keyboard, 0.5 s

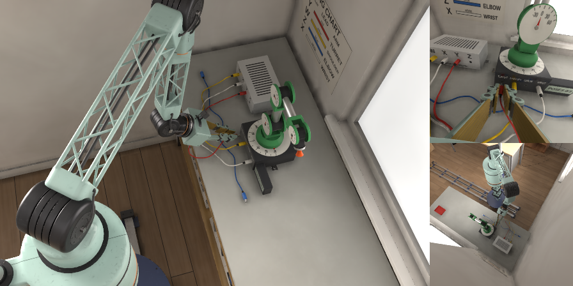R 143 1655 932, 74 64 22, 29 0 -96, 13. Base. Camera 1718, 4 88 47, 100 -5 0

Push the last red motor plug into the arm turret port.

> d15 w4 x13
